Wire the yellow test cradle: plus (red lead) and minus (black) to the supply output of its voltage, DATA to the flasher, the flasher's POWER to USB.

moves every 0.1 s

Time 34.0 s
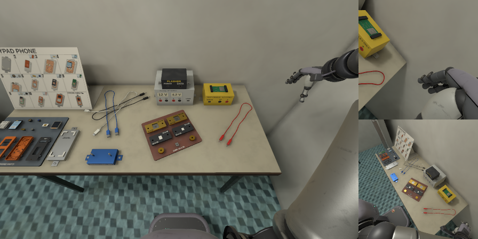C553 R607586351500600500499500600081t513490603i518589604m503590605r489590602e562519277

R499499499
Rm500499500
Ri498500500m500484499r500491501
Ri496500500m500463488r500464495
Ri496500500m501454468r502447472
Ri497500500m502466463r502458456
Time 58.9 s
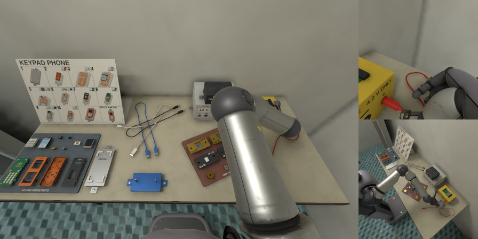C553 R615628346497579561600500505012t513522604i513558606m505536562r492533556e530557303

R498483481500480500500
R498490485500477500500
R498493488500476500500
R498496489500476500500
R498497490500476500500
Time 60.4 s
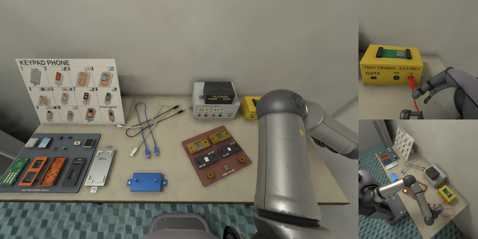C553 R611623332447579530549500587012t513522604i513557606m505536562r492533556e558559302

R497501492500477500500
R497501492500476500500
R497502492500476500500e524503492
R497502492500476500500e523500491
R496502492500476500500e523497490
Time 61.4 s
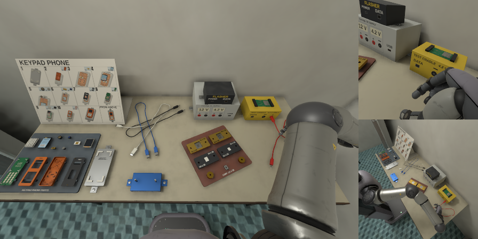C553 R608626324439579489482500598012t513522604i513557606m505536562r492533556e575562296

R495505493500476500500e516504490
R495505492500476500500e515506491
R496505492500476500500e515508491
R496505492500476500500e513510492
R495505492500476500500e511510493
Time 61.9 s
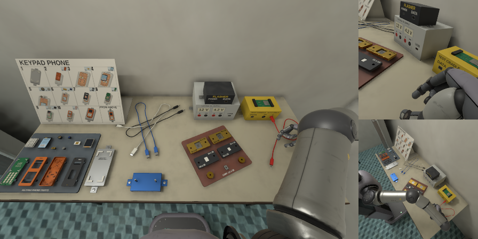C553 R607628321447579469449500586012t513522604i513557606m505536562r492533556e582565292

R495505492500476500500e509511494
R495505492500477500500e507511495
R495504492500479500500e505510497
R496504493500482500500e504506499
R497502495500488500500
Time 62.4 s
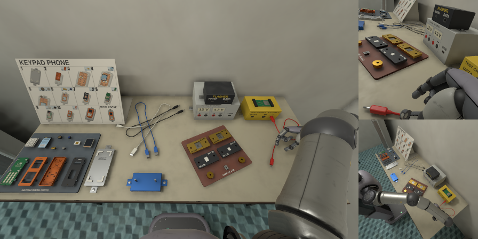C553 R606631317459579453425500566012t513522604i513557606m505536562r492533556e584569291

R498501497500493500500
hold
hold
hold
R495502496500498499500
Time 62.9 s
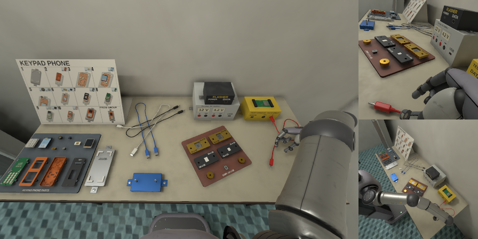C553 R606632316462578451421500561012t513522604i513557606m505536562r492533556e585570290

R491506492501495499500
R486511486501491499500e491490506
R482515481500488500500e491489505
R481517480500487500500e492489504
R483517481500488500500
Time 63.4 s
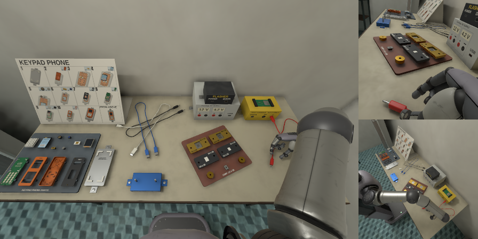C553 R600637310470579447413500549012t513522604i513557606m505536562r492533556e581566293

R488515487500492500500
R493512492500495500500
R496509496
R498506497
hold
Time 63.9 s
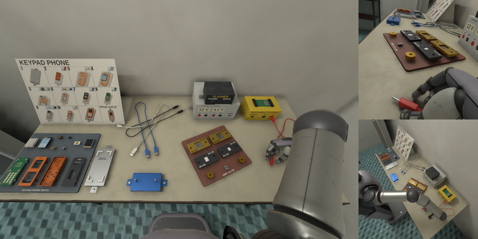C553 R598642307473579445410500544012t513522604i513557606m505536562r492533556e580566294

R499501499
hold
Rt500504500i501494500
hold
Rt499504500i500494500
Rt500504500i500494500
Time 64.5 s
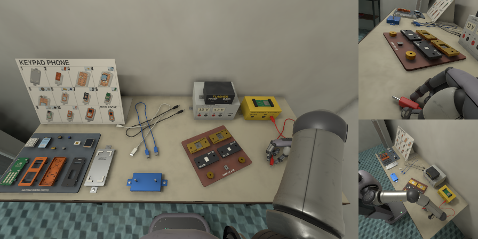C553 R598642307473579445410500544006t513526604i513552606m505536562r492533556e580567294

Rt500504500i500494500
Rt500504500i501493499
Rt500504499i501494498
Rt501512495i502486494m500500498r500501498
Rt502521491i504480490m501500497r500500497
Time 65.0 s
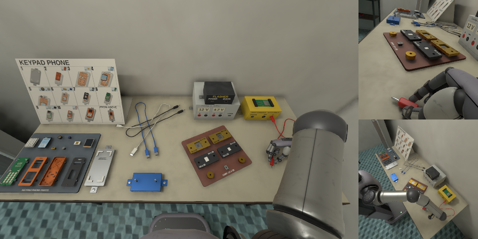C553 R598642307473579445410500544001t512528605i513547605m505537562r492534555e580567294

Rt503523490i504479489
Ri504479490m500500497r500500498
Rt503522491r500500498
Rm500500497r500500498
Rr500500498
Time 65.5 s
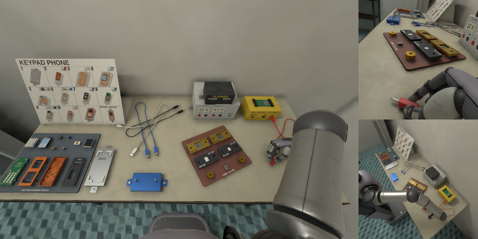C553 R598642307473579445410500544000t512529604i514546605m505537557r492534551e580567294

hold
Rm500500498r500500498
R499498499
R499493499
R498486499m500501498r500501499
R496473501500495500500
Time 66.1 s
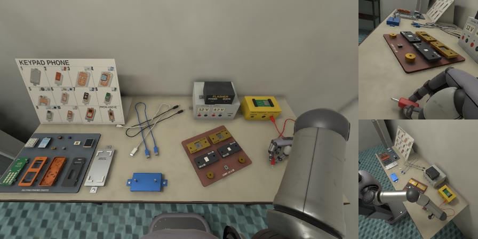C553 R598640307473579445410500544000t512529604i514546605m505537554r492534548e580565294

R493463503500490500500
R489464506500484500500
R486473508500479500500t504521491r500501499e479487509
R484482509500476499500e476494512
R484487510500475500500e475499512
